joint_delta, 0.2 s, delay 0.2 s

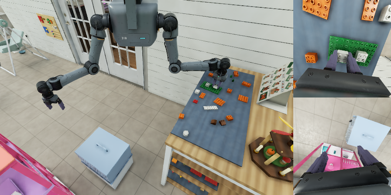R joints 16 15 40 74 6 -96 -48, 415 -602 857, 0 0 -100, 0 100 0, 94. L joints 3 7 76 101 -3 -108 71, 148 662 908, 0 0 -100, -58 -82 0, 31. Torso joints 521. Base. Camera 1125 180 1698, -71 -7 -70, -8 100 -2

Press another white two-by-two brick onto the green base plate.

L498495495492502514503470 B500500500
